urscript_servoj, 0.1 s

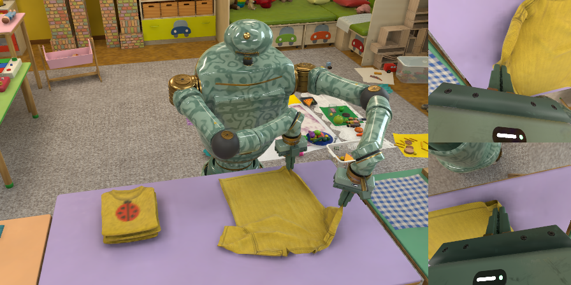R joints 96 -11 -94 104 110 -106 -31, 321 131 776, -1 7 -100, 0 100 7, 2. L joints 115 28 -106 70 143 -104 43, 614 184 837, -17 -8 -98, -46 -88 16, 3. Torso joints 168. Base. Camera 1423 -425 1683, -81 19 -55, 23 97 -1
servoj([1.6671, -0.1878, -1.6463, 1.8221, 1.9282, -1.8455, -0.5428]) # right
rq_move(249) # right
servoj([2.0065, 0.4877, -1.8459, 1.2179, 2.5018, -1.8096, 0.7556]) # left
rq_move(249) # left
set_torso([0.168])
set_base([0.000, 0.000, 0.0000])

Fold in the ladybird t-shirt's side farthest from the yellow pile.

servoj([1.6672, -0.1524, -1.6335, 1.8721, 1.9126, -1.8347, -0.5363]) # right
rq_move(255) # right
servoj([2.0511, 0.4268, -1.8827, 1.1996, 2.5450, -1.8168, 0.9247]) # left
rq_move(255) # left
